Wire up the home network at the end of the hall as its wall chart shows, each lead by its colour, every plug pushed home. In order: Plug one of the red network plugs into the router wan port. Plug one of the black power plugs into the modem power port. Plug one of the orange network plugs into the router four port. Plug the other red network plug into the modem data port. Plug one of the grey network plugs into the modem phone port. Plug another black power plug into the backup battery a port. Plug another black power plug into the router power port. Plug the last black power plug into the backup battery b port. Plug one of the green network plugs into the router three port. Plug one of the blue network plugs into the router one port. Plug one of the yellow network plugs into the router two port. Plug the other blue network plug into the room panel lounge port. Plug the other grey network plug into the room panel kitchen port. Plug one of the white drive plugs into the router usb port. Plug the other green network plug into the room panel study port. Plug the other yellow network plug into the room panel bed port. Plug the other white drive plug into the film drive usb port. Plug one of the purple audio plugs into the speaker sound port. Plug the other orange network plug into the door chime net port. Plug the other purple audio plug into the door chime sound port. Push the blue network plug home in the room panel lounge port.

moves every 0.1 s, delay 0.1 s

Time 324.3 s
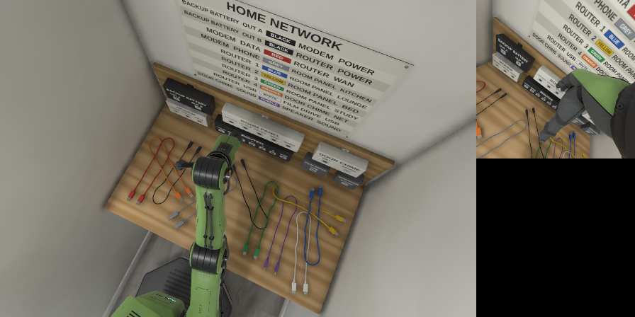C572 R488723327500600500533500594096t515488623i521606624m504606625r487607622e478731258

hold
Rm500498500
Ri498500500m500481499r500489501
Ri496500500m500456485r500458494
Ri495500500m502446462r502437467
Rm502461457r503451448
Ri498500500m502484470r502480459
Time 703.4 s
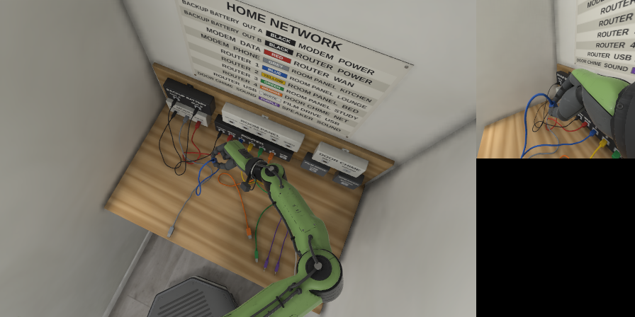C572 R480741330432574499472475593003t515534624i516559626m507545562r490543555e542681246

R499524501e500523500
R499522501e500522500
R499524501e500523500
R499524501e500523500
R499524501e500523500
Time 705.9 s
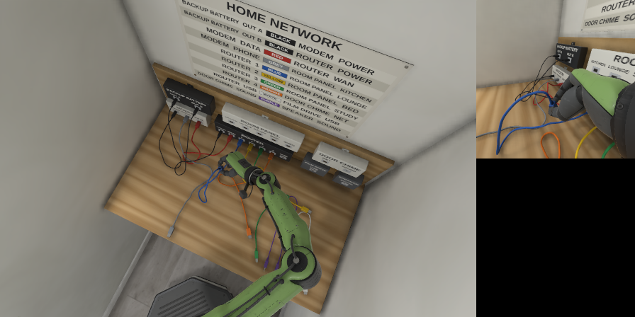C572 R484778338451587507459470586003t515534624i516559626m507545562r490543555e537715251

R510471523515486475500t502515495i503483494m500500501
R511472520514483476500t501514496i502485495
R511474516513481477500
R513475512513479479500t501513496i502487495
R514478510512479480500t502514495i503485494
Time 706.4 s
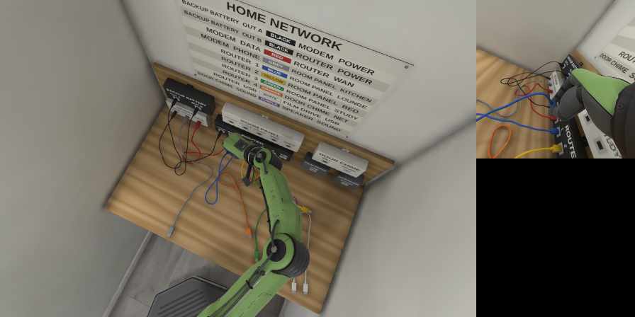C572 R492764349486597521423476559003t515534624i516559626m507545563r490543555e526700258

R514488512514483482500t501513496i502487495
R513499515517489484500
R511507514516496489500t502514496i502485495
R508509512514500492500t501513496i502487495
R505507509511502494500
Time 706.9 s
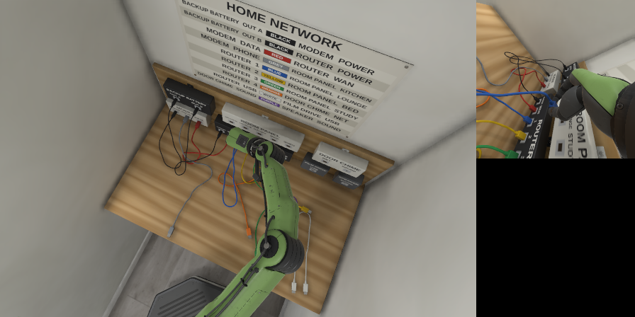C572 R498762356504590543410484540003t515534624i516559626m507545563r490543555e524699259

R502505506507502496500
R500502503504501498500
R500501501
hold
hold
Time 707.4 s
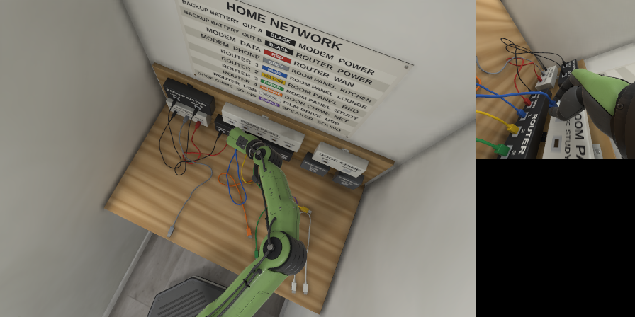C572 R500764358509585552410485540003t515534624i516559625m507545563r490543555e526700258

hold
hold
hold
hold
R501500503500499496500
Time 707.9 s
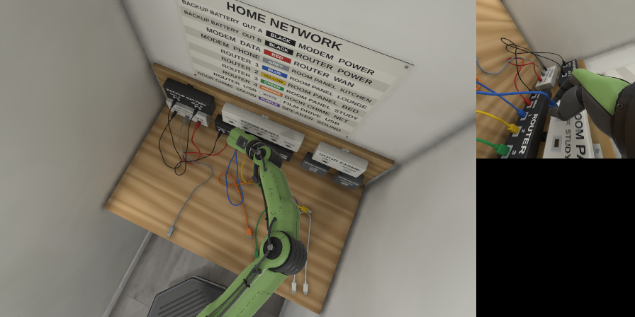C572 R500764358509585552410485540003t515534624i516559625m507545563r490543555e526700258

R503501506500498493500
R502500505501499495500
R500500502
R500500500500500500500
hold
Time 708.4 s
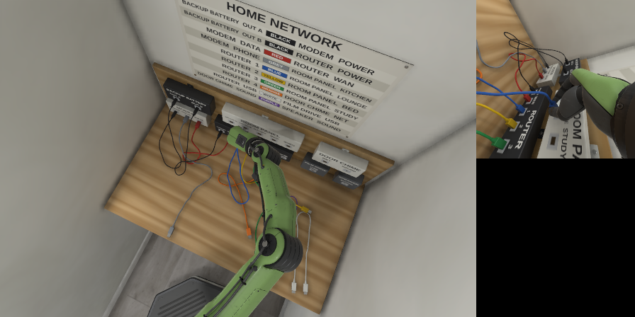C572 R501764360514584553408491539003t515534624i516559625m507545563r490543555e523699260

hold
R499499502499500498500
R499498504499500497500
R500499504501500497500
R500501504502500497500
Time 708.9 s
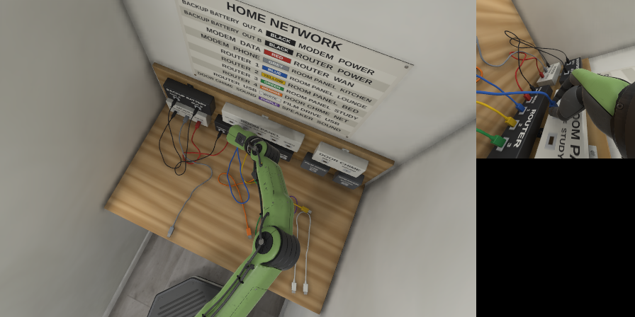C572 R500764361517584552408494539003t515534624i516559625m507545563r490543555e521698261

R502502504503501497500
R502501505503501497500t502516495i503485495
R502501505t501520493i503482494
Rt501523491i503480492
R503500504t500525490i503477490
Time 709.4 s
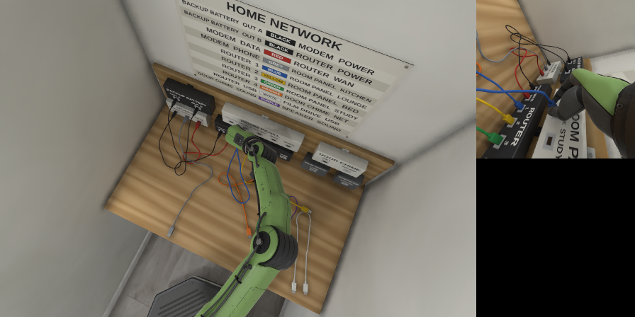C572 R500764362520582554408496539003t518533624i516558625m507545563r490543555e520698262

Rt500528488i505475488
R503500503t501529487i505474487
R501499498498499503500t500529487i503473487
R500498493495499506500t500528488
R500499493495499506500
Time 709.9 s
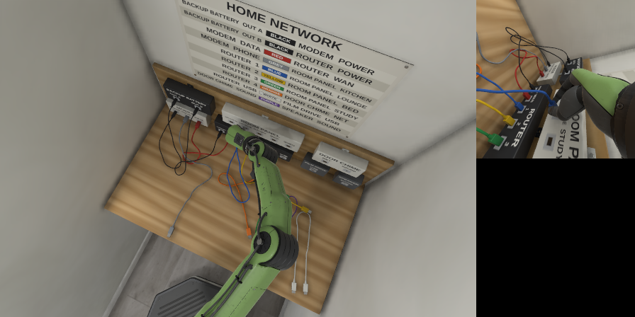C572 R500764361516584552408494538002t516534624i516559625m507545563r490543555e521698261

Rt502521492i504479492
Rt501513496i502488496m500501499
hold
Rt502512496i499487495
R500501500502501500500
